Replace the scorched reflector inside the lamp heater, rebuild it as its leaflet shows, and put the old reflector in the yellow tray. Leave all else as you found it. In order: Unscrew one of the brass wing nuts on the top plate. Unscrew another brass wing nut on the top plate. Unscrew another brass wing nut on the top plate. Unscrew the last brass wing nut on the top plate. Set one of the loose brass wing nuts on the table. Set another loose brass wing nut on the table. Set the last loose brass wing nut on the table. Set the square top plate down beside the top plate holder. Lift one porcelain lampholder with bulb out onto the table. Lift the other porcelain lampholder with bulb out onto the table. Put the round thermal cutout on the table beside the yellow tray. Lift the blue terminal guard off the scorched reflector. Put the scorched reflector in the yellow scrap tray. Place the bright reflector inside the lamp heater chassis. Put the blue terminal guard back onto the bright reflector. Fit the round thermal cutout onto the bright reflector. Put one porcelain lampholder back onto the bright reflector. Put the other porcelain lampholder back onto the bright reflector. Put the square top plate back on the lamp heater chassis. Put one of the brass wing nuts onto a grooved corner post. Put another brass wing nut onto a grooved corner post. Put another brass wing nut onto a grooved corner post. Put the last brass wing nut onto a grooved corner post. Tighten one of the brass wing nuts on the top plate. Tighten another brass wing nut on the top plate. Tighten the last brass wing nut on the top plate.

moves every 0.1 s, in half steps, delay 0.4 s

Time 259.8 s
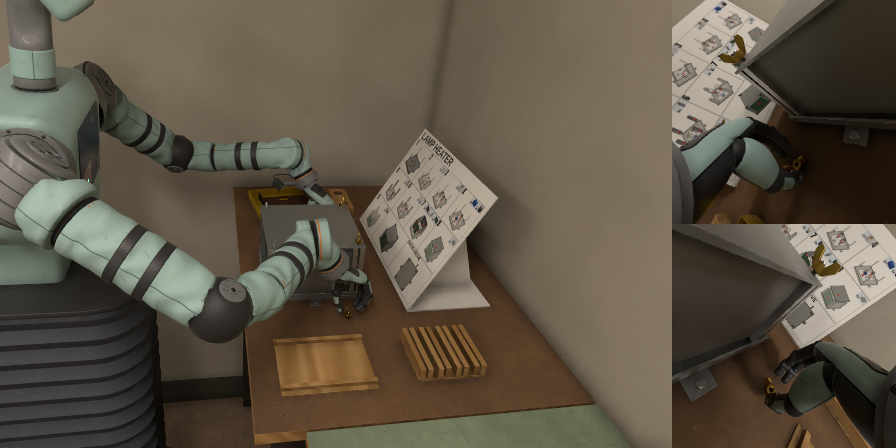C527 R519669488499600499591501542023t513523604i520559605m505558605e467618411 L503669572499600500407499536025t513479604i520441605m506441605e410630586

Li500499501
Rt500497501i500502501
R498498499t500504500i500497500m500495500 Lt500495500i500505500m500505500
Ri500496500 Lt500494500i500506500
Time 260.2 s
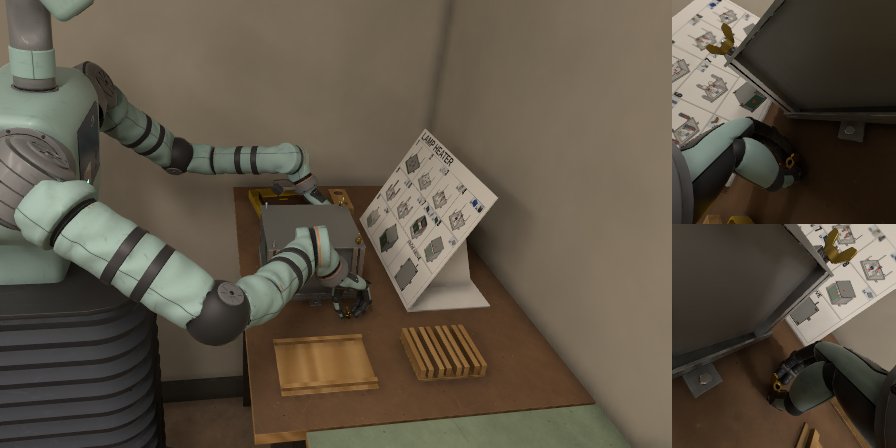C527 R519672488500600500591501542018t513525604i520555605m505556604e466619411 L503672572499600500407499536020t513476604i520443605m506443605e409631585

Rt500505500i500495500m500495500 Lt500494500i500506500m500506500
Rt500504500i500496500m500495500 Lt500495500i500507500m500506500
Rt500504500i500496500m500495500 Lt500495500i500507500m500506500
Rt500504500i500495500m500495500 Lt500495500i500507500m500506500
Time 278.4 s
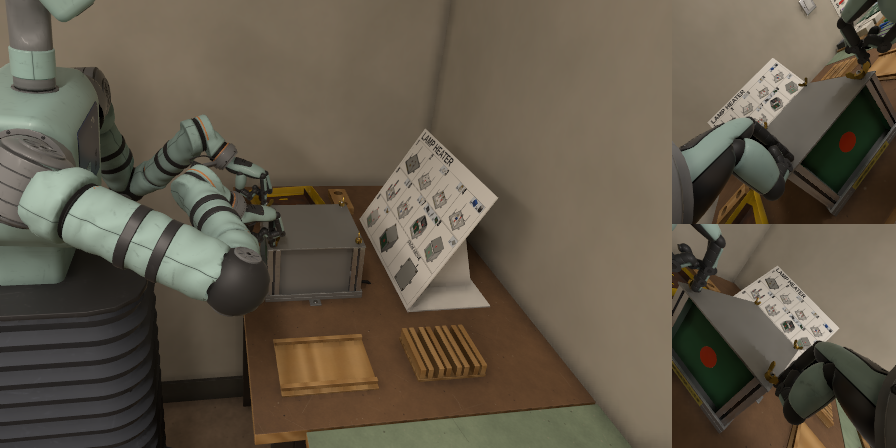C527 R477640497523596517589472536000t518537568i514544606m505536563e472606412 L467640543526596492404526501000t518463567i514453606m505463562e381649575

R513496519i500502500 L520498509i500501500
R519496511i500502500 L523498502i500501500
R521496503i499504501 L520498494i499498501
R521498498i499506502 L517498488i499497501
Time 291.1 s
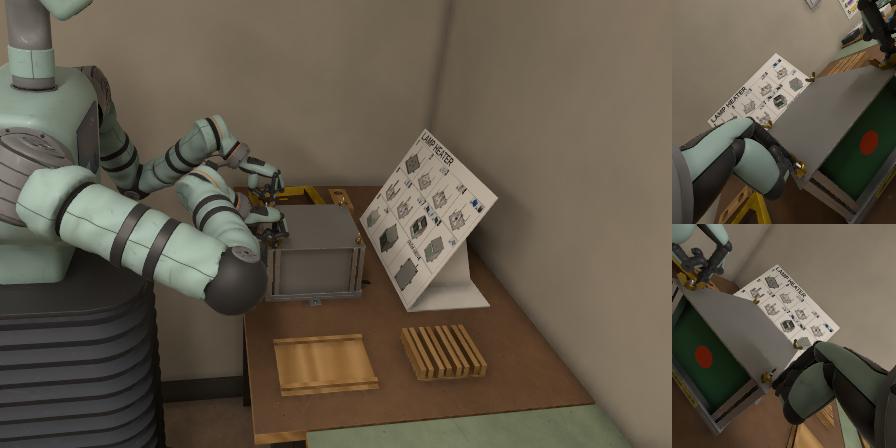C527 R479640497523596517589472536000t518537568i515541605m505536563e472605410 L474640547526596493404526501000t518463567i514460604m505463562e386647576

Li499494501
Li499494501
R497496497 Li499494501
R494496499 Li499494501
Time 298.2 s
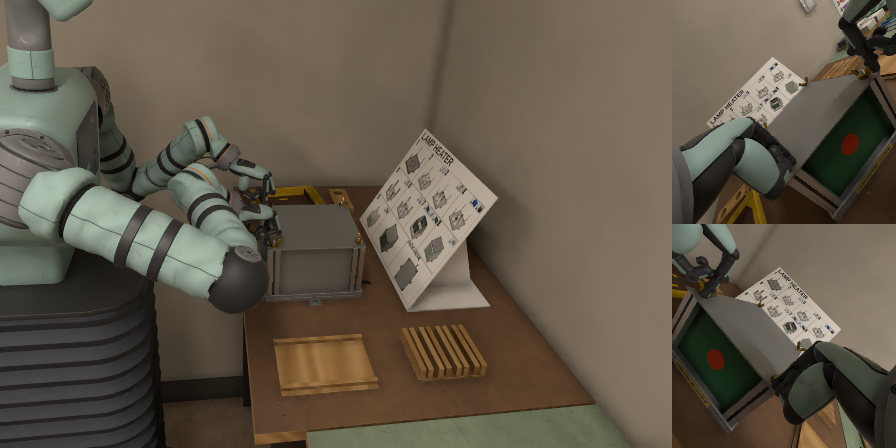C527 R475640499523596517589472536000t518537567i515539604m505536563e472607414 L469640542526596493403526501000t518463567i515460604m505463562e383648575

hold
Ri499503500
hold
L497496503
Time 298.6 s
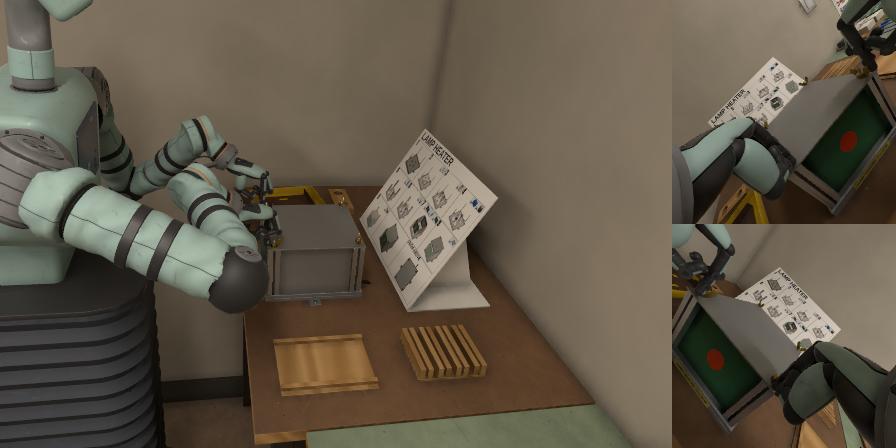C527 R475640499523596517589472536000t518537567i515539604m505536563e472607414 L467640543526596493404526501000t518463567i515460604m505463562e382648575

L495496506
L491498509
Ri499503501 L492498507
L495498506
Ri499504501
Ri499503501
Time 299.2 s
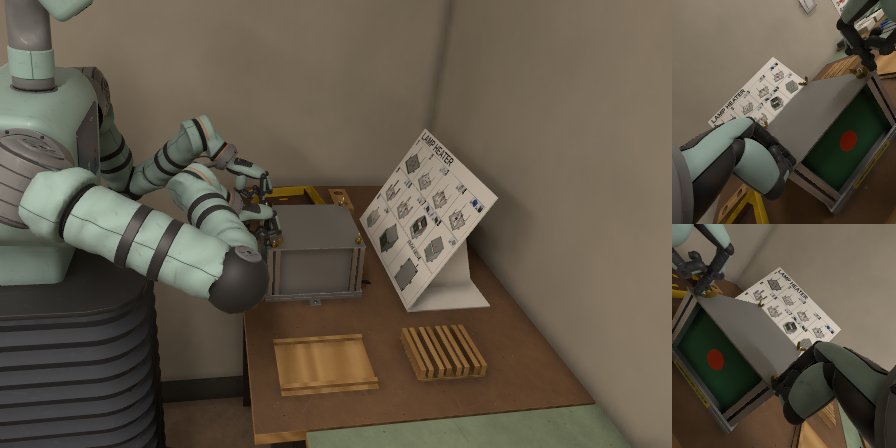C527 R475640499523596517589472536000t518537567i515539604m505536563e472607414 L467640543526596493404526501000t518463567i515460604m505463562e381648575

hold
hold
L497496507
L497496512
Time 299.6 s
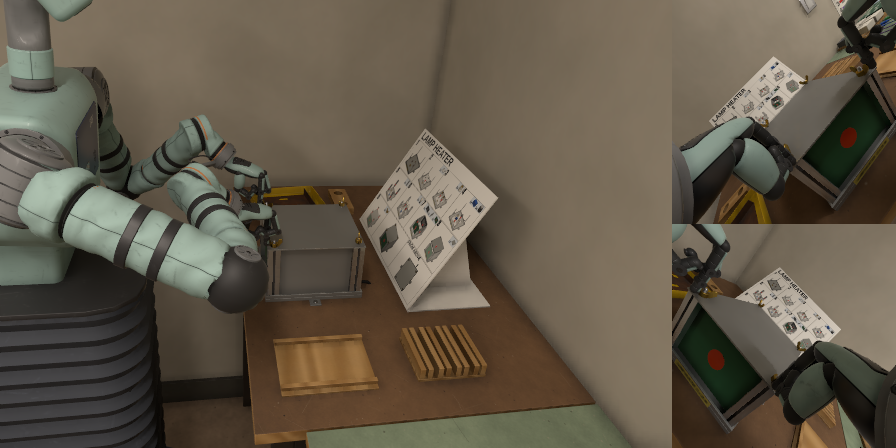C527 R475640499523596517589472536000t518537568i514540605m505536563e472607414 L466640544526596493404526501000t518463567i515460604m505463562e380648576

L498498510
hold
L498498504
Li500501500
Li500502500
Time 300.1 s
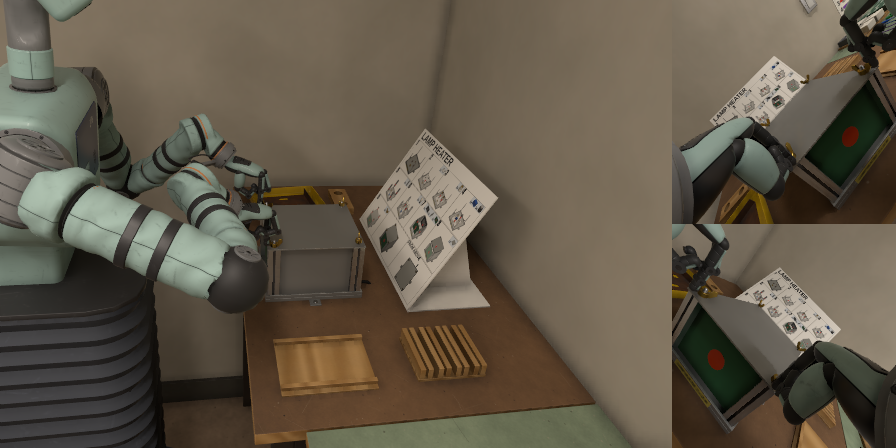C527 R475640499523596517589472536000t518537568i514540605m505536563e472607414 L466640545526596493404526501000t518463567i515460604m505463562e380648577

Li500501500
Ri499503501 Li499499500
L499498506i500499500
L501498512i499498501
L501498512i500498501
L501498512i499498501
Li499497501
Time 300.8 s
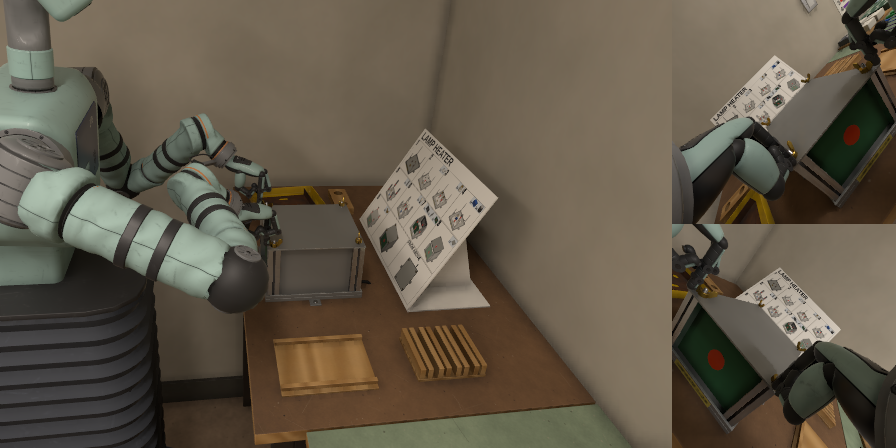C527 R475640499523596517589472536000t518537568i514540605m505536563e472607414 L466640546526596493404526501000t518463567i515461604m505463562e379647577

Li499496501
Li499494502
hold
hold
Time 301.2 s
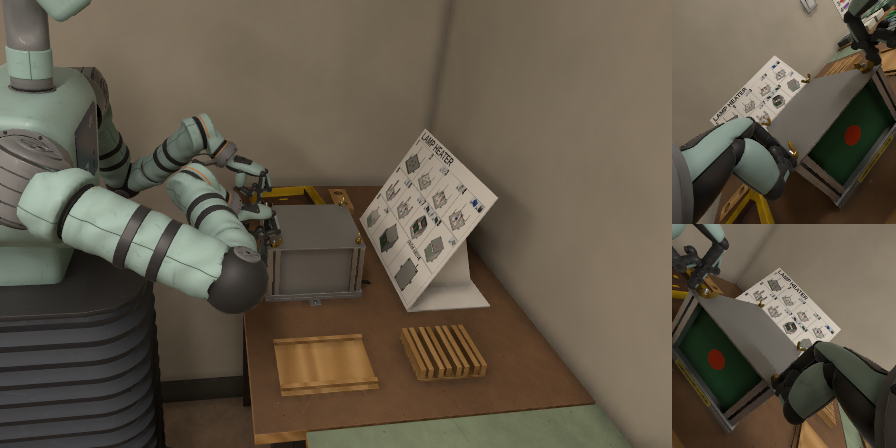C527 R475640499523596517589472536000t518537568i514541605m505536563e472607414 L467640546526596492404526501000t518463567i515464603m505463562e380647578

R498498499 L495500506i498493502
R496498494i500502500 L490498502
R499496493i500501500 L493496497i498494502
R501490492i500498500 L496492494i498494502
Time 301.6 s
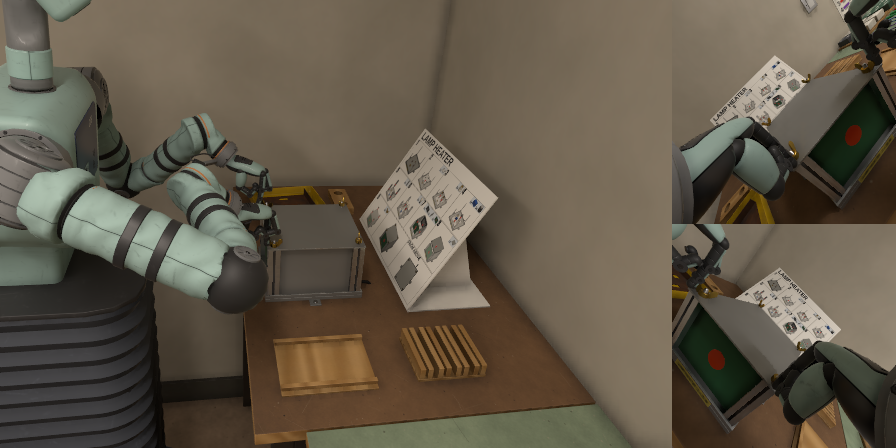C527 R475640499523596517589472536000t518537568i514541605m505536563e472607414 L467640546526596493404526501000t518463567i515464603m505463562e380647578

R501480492 L497482492
R499474493 L496472494
R497470497 L500466496501500498500e532518464
R503470499 L505468498i500502500e547554366
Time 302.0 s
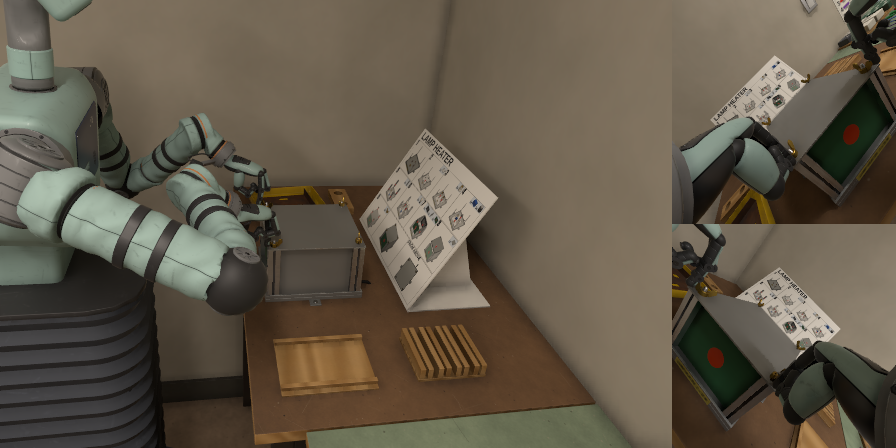C527 R475640498523596517589472537000t518537568i514542605m505536563e472607413 L466640546526596493404526501000t518463567i515460604m505463562e379647577

R531474505 L530476502502500501500i501503499e564540369
R565480512 L564484505i501504499e572500447
R586488519 L586490508e572480495
R593496522 L595498514e567476508
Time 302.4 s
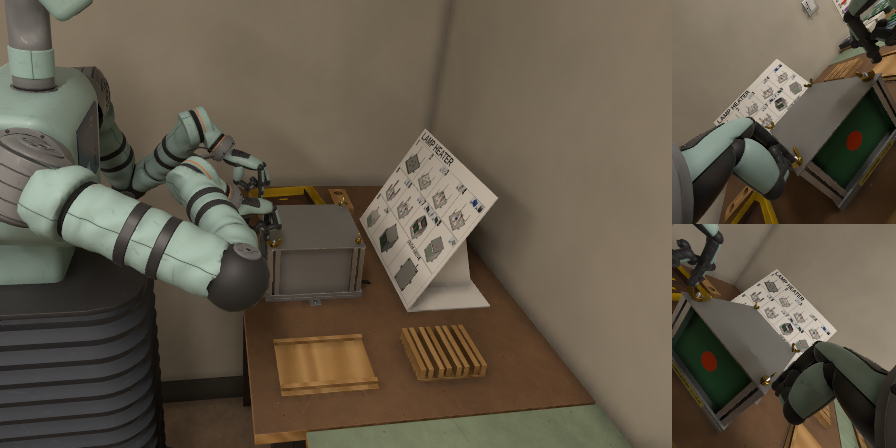C527 R475635497523596517589472537000t518537567i515539604m505536563e473604412 L466634545527596493404527501000t518463567i514455606m505463562e387653564

R595496523 L596500515e564474509
R593496522 L596498515e562470508
R594496520 L595496512
R594496520 L594496511
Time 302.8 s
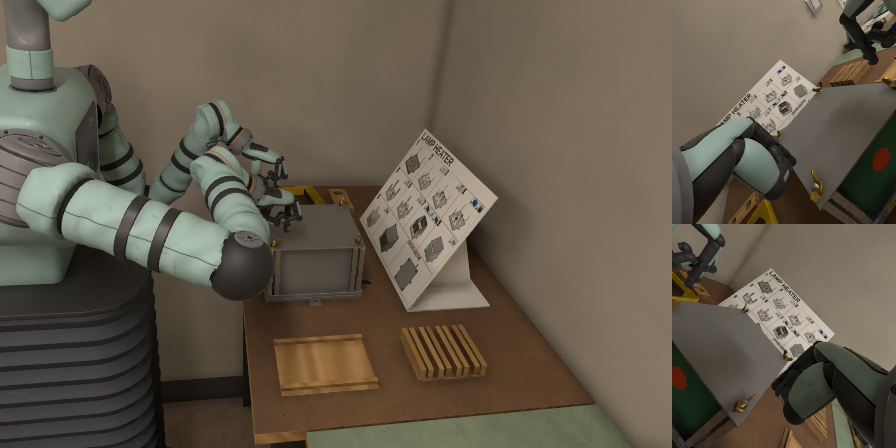C527 R488632499523596516589473536000t518537567i515539604m505536563e475599411 L478632546526596493403526501000t518463567i515460605m505463562e398652558

R586498519e506486527 L589498512
R576496517 L580498512
R548496511 L549498509
R518496504 L518496504
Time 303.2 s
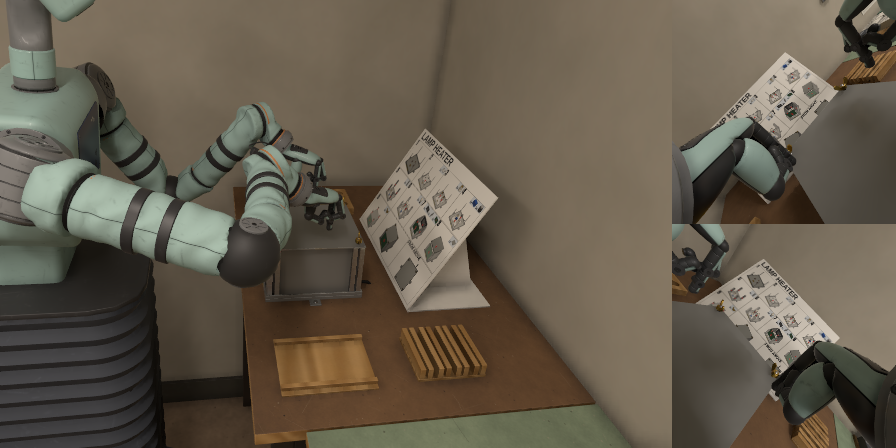C527 R509632505522596516589473537000t518537567i515539604m505536563e476596414 L500632550525597493403525501000t518463567i515459605m505463562e413645560

R503496499
hold
L499496497
hold
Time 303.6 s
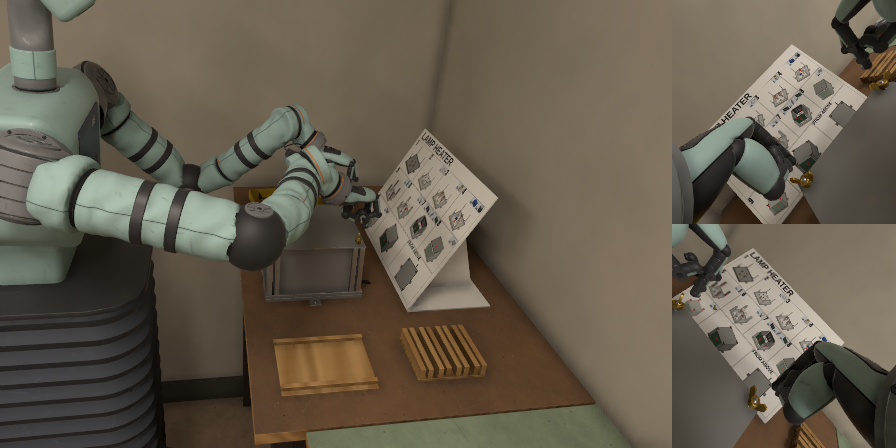C527 R525632509522596516589473537000t518537567i515539604m505536563e477593420 L516633552525597493403525501000t518463567i515459605m505463562e422638561

hold
hold
hold
R496498500 L497496497
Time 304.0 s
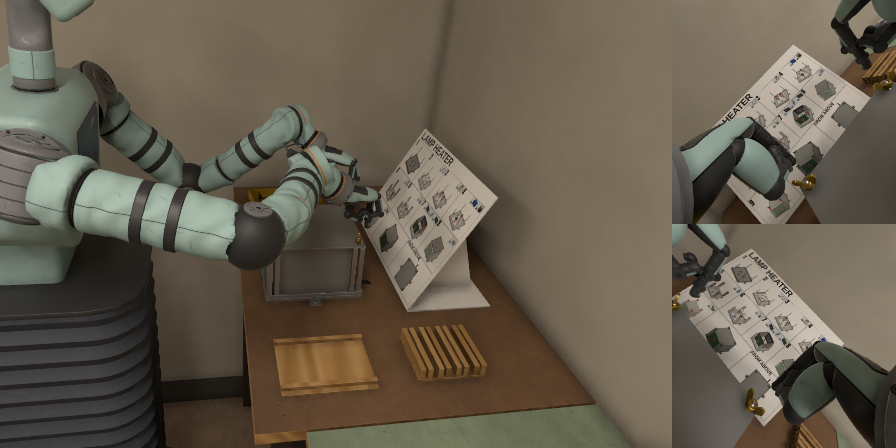C527 R526631509523596517589472536000t518537567i515539604m505536563e477593420 L517633552526596493404526501000t518463567i515459605m505463562e423638561

hold
hold
R498496499
hold
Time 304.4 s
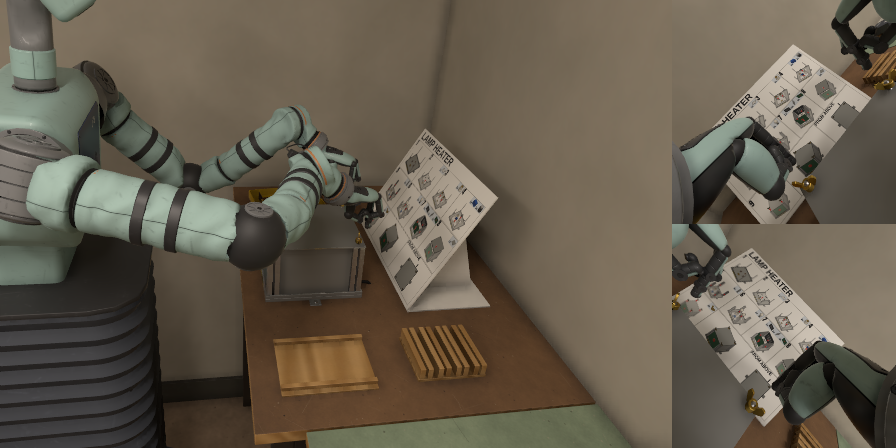C527 R526632509523596517589472537000t518537567i515539604m505536563e477593420 L517633552526596493404526501000t518463567i515459605m505463562e423638561

R498504499 L498502499
R497520497 L498518499
R497532497 L496528498498500499500
R497532497 L496528498
R496522494 L495520498
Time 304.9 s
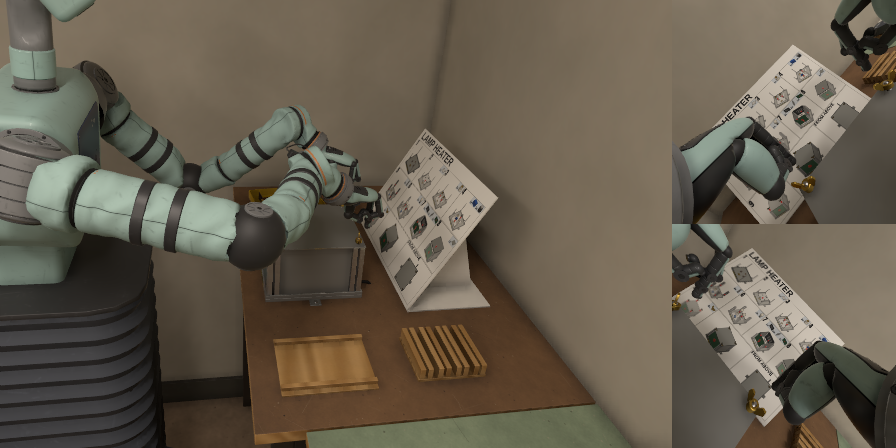C527 R526632509523596517589472536000t518537567i515539604m505536563e477593420 L517633552526596493404526501000t518463567i515459605m505463562e423638561

R492508488 L487508490
R487500481 L482498487
R480496482 L478494490
R479496488 L476496496
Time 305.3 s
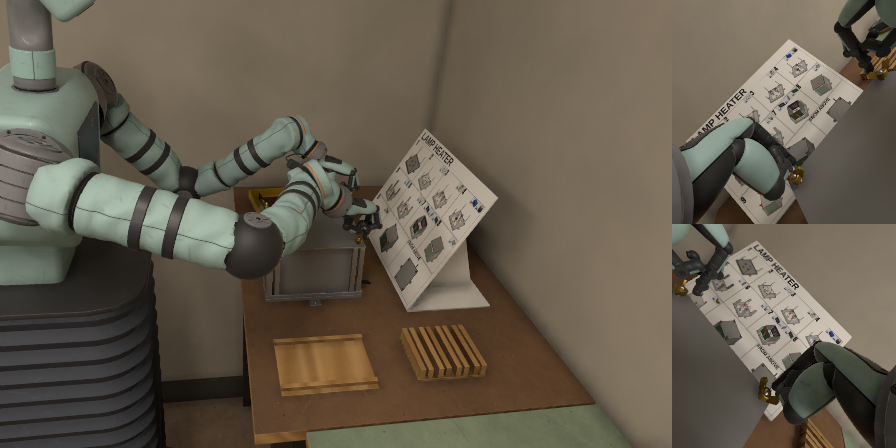C527 R526639508523596517589472536000t518537567i515539604m505536563e476597420 L517639552526596493404527501000t518463567i515459605m505463562e420640561

R477496496 L477498503
R477496503 L479498508i500503499
R477496507 L481498513
R481496513e501498512 L487496518i500505498
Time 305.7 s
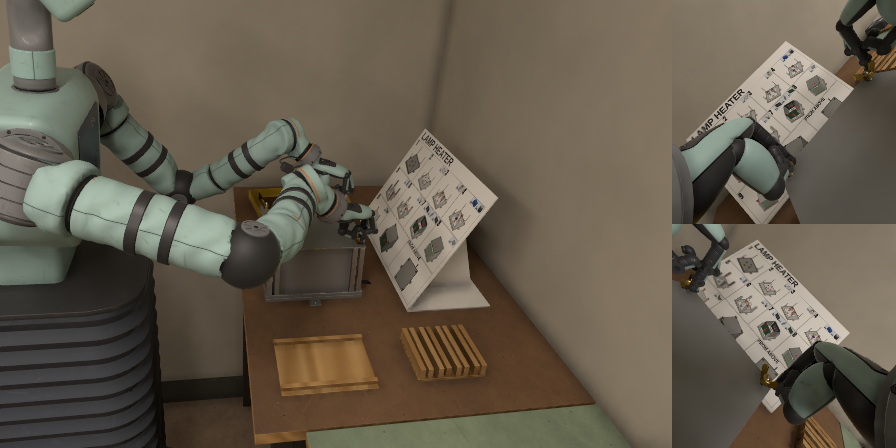C527 R523639505523596517589472536000t518537567i514541605m505536563e475599417 L513639550527596493404527501000t518463567i515458605m505463562e418642560

R486498520e503496519 L495496522
R494498524 L503496523
R503496523 L510498522i500502499
R508496521 L516498518i500499500
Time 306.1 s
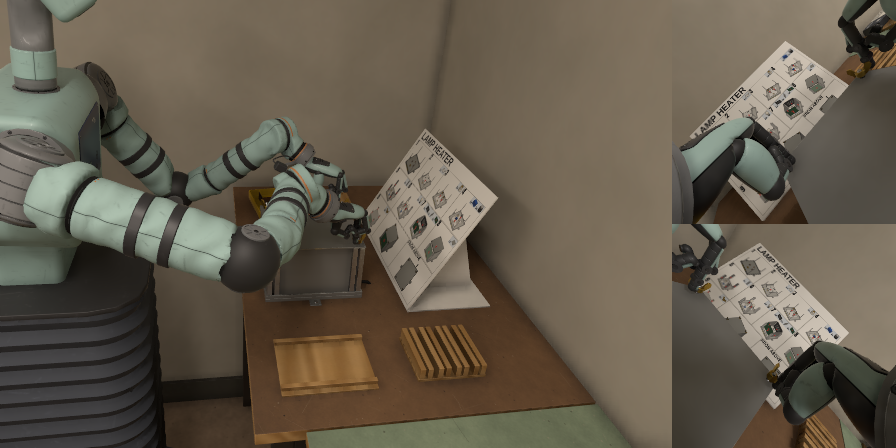C527 R519640506523596517589472536000t518537568i514541605m505536563e475599416 L510640552527596493404527501000t518463567i514458605m505463562e415644561

R514496517i500501500 L519498511i499497501
R518498513 L520498505i499496502
R520498505 L519496497i499495502
R521498498 L518498490
